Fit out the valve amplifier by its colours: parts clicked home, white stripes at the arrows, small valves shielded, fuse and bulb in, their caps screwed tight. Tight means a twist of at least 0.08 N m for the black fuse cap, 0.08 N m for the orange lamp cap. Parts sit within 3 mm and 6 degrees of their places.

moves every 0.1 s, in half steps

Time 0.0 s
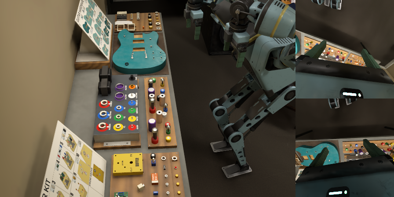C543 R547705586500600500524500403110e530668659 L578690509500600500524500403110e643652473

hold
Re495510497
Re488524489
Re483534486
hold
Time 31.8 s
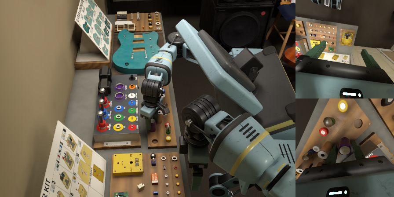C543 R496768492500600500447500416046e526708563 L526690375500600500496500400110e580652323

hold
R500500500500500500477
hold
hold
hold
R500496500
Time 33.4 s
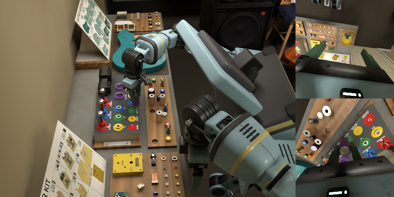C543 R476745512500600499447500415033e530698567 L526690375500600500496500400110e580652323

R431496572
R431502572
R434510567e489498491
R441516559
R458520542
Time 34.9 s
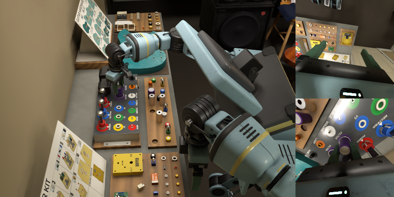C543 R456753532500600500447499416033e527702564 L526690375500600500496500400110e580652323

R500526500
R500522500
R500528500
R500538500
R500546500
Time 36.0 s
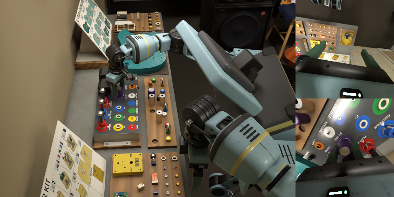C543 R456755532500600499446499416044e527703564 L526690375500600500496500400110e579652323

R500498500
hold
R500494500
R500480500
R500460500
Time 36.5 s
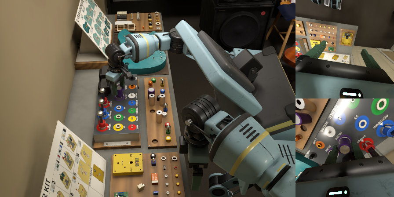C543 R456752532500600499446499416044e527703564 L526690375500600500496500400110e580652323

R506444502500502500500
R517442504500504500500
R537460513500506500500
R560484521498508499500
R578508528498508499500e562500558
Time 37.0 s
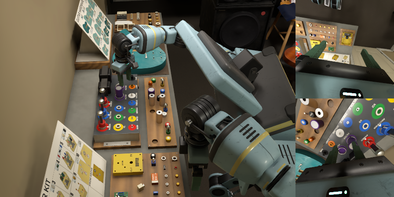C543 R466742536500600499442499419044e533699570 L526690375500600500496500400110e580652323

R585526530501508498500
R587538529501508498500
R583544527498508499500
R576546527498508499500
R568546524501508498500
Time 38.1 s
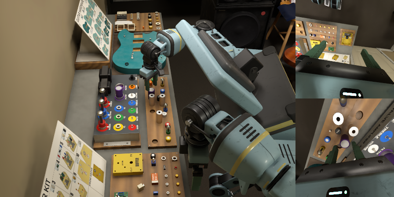C543 R495758546500600500433500426044e560706588 L526690375500600500496500400110e580652323

R500502500
R500522500
R500542500
R500544500
R500536500
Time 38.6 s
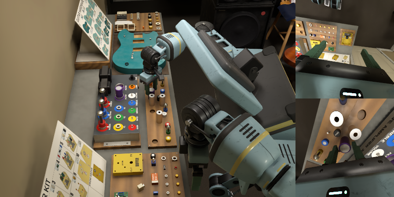C543 R495766546500600500433500426044e560708588 L526690375500600500496500400110e580652323

R500520500
hold
hold
R500500500500500500479
hold
hold
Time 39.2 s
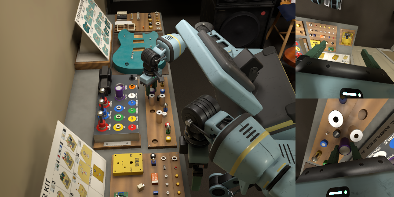C543 R495768546500600500433500426034e560709588 L526690375500600500496500400110e580652323

hold
R500496500
R500476500
R496452499e500484500
R484430502500494500500e491476496
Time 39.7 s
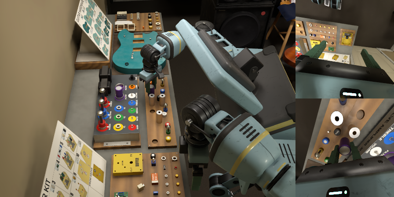C543 R494761546500600500433500426034e560707588 L526690376500600500496500400110e580651323

R467418502498490499500e473470489
R442428507498488499500
R417442510500486500500
R401462511502486501500
R397480511502486501500
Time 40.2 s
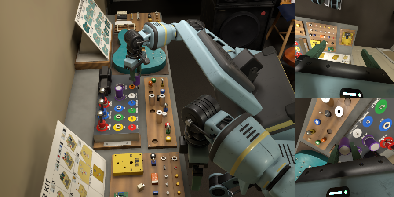C543 R474745548501600499443500418034e546701581 L526690375500600500496500400110e580652323

R400496510502486501500
R406510512501486503500
R431522509501486503500
R458528506502488501500
R481520504502492501500
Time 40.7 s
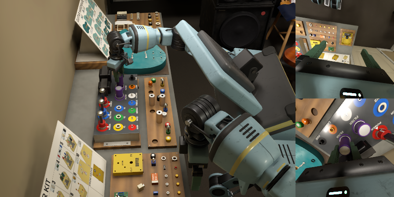C543 R455749550500600499453499411034e531701568 L526690375500600500496500400110e580652323

hold
hold
hold
R501508498
R501514498
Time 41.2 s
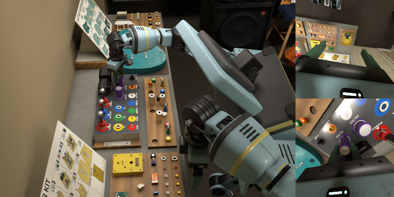C543 R455750550500600499454499411034e530702568 L526690375500600500496500400110e580652323

R500518500
R500520500
R500522500
R500520500
R501520498e502502501
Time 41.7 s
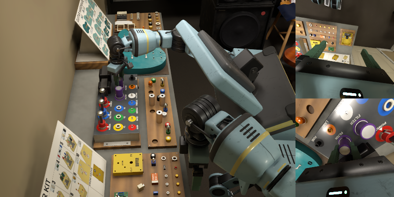C543 R455754550500600499454499411034e530704568 L526690375500600500496500400110e580652323

R500530500
R503538499
R503544499
R503546499
hold
hold
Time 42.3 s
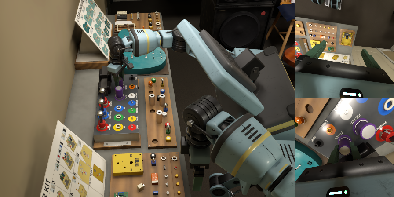C543 R455755550498600500454499411034e530704568 L527690375500600500496500400110e579652323

R503526499
R503508499498500496510
R503504499
hold
hold
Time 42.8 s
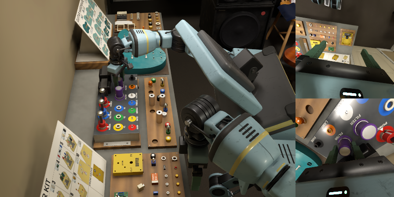C543 R455755550500600499454499411044e531704568 L526690375500600500496500400110e580652323

R500494500
R500476500
R500456500
R508444503
R520444506
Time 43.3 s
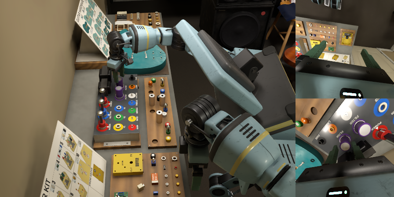C543 R456747550500600499454499411044e531701568 L526690375500600500496500400110e580652323

R546462518
R572486529
R586508533
R590522534501500498488e583512560
R592532535e586514555
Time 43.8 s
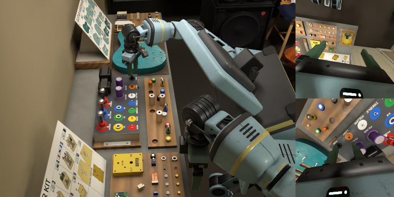C543 R475744558500600500454500411037e548701582 L526690376500600500496500400110e580652323

R592538535e589516547
R590540534
R589542533
R584544532498498499500
R577540529
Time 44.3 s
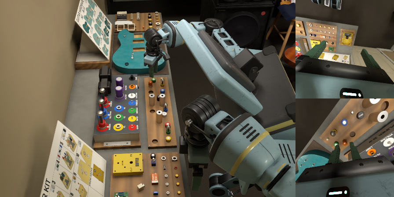C543 R500755567500600500454500411032e573706592 L526690375500600500496500400110e580652323

R559532523
R541522515
R522512507
hold
hold
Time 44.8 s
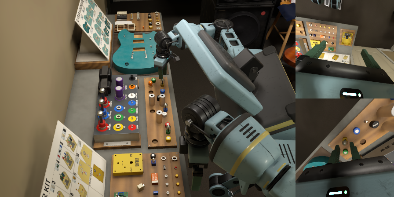C543 R509760571500600499455500411032e584708594 L526690375500600500496500400110e580652323

hold
R499514502
R499530502
R498542499
R498544499
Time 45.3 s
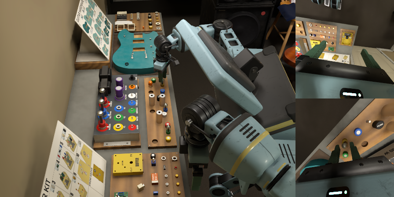C543 R509767571500600499455500411032e583708594 L526690375500600500496500400110e580652323

R500536500
R500524500
R500512500
R500504500
hold
R500500500500500500481
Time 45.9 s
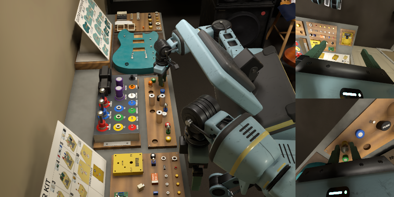C543 R509772571500600499455500411032e583709593 L526690375500600500496500400110e580652323

hold
hold
hold
R500496500
R500478500500500500491
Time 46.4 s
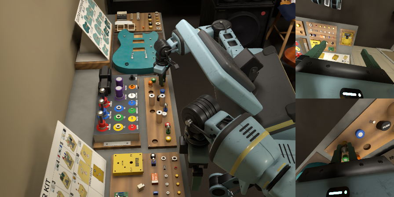C543 R509772571500600499455500411020e583709593 L526690375500600500496500400110e580652323

R498460499
R494454491
R487454479
R476458457
R463462437
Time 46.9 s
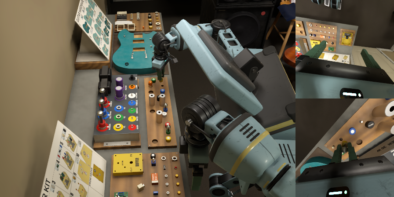C543 R506760565500600499455499411019e579708593 L526690376500600500496500400110e580652323

R456468425e430486487
R452470417500502500500e421480481
R451474415e418480475
R451478415
R451480415
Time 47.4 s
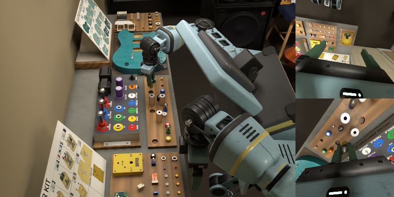C543 R493752543501600500454500411019e557703587 L526690375500600500496500400110e580652323

R449482414
R449484414
R452486413
R451488415e430482443
R449488414
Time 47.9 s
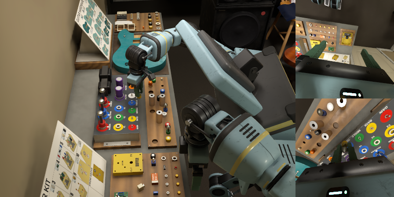C543 R479748519501600500454500411019e535700572 L526690375500600500496500400110e580652323

R449490414
R451494412
R451498412
R451502412
R453512418
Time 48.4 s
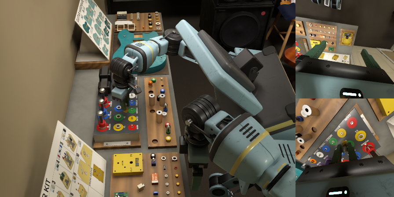C543 R466746494501600499454500411019e518698551 L526690375500600500496500400110e580652323

R458520429
R472526452
R484528473
R492518490499500502500
R498506496
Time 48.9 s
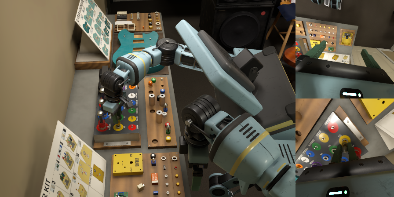C543 R459752482501600499454500411019e512701539 L526690375500600500496500400110e580652323

hold
hold
R501506503
R499512504
R501520503
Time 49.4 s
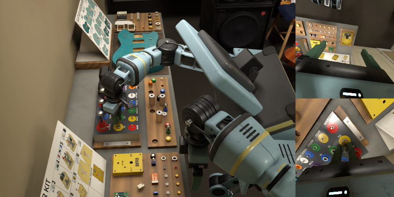C543 R459754483501600499454499411019e512702539 L526690375500600500496500400110e580652323

R502524501
R501530503e501508503
R501536503e498508499
R501530503
hold
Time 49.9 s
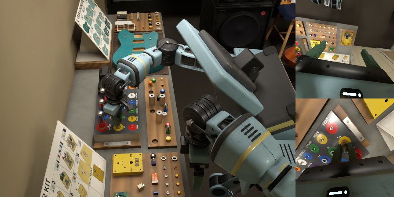C543 R459756483500600499454499411019e512702539 L527690375500600500496500400110e580652323

hold
hold
R501516503
R501506503501500498511
R501504503
R500500500
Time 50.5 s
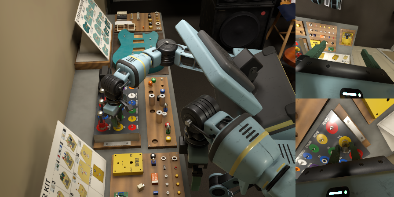C543 R459757483501600499454500411030e512702539 L526690375500600500496500400110e579652323

hold
R501494498
R500478500
R500458500
R504448501499504502500
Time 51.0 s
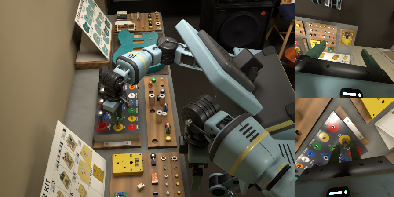C543 R459750483500600499454499411030e513700539 L526690375500600500496500400110e580652323

R514450500500508500500
R537470503500512500500
R562492505500516500500
R584510508500518500500
R597520507501518498500
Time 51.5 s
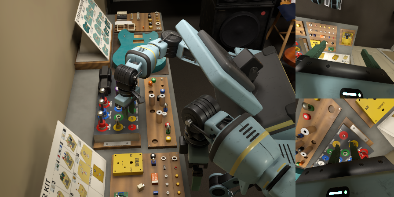C543 R475746484499600499442499419030e517697548 L526690375500600500496500400110e580652323

R599528506501518498500e526504548
R598532505499518497500e527504547
R598534505498516499500
R597536507500516500500
R594536507501518498500
